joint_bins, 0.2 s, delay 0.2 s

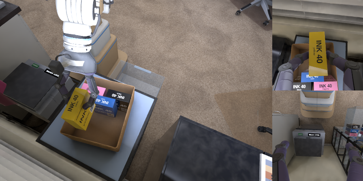R joints 121 -11 -88 94 -84 28 107, 281 13 617, 0 0 -100, 0 100 0, 126, tips 0 -74 146, 0 74 147. L joints 70 18 16 55 1 -89 75, 645 514 637, 57 11 -81, 18 -98 0, 29, tips 0 23 146, 0 -23 147. Torso joints 475. Camera 736 716 1028, -44 -16 -88, -42 91 4

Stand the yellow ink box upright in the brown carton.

128 128 128 128 128 128 128 255 128 128 128 128 128 128 116 125 133 131 128 136 126 30 128 128 128 128 128 128 128
